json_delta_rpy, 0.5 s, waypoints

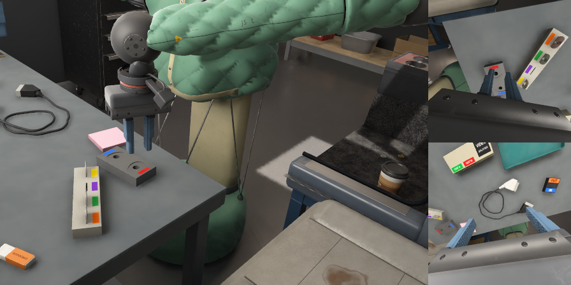R 695 61 240, 0 0 -100, 0 -100 0, 110. L 587 480 98, -1 0 -100, 96 -28 -1, 24. Camera 959 1038 503, -62 -60 -50, -73 68 9

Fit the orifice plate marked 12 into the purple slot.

{"right": {"position": {"x": 0.2, "y": -0.2, "z": -0.2}, "rotation": {"roll": 0.1, "pitch": 0.0, "yaw": 0.0}}, "left": {"position": {"x": 16.3, "y": -12.9, "z": -29.1}, "rotation": {"roll": -0.3, "pitch": -0.5, "yaw": -10.4}, "grip": 0.19}}
